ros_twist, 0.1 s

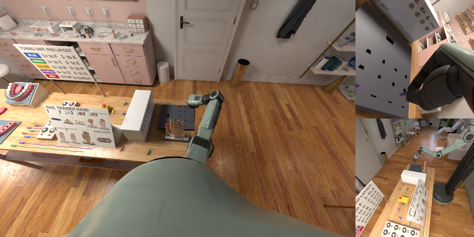R 731 -182 962, 36 -2 -93, 40 90 14, 0, tips 19 47 149, 22 63 150, 8 54 76, -13 50 68. Base. Head -6 55. Camera 102 -8 1722, 57 -6 -82, -10 -99 0

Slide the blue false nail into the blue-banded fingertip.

twist: {linear: {x: -0.062, y: 0.029, z: 0.077}, angular: {x: -0.01, y: 0.01, z: -0.55}}
gripper: {position: 0.000}
thumb: {thumb_x: 0.000, thumb_y: 0.000, thumb_z: 0.000}
index: {index_x: 0.000, index_y: 0.000, index_z: 0.000}
middle: {middle_x: 0.000, middle_y: 0.000, middle_z: 0.000}
ring: {ring_x: 0.000, ring_y: 0.009, ring_z: -0.003}
cmd_vel: {linear: {x: 0.000, y: 0.000}, angular: {z: 0.00}}
head: {pan: 0.00, tilt: 0.00}
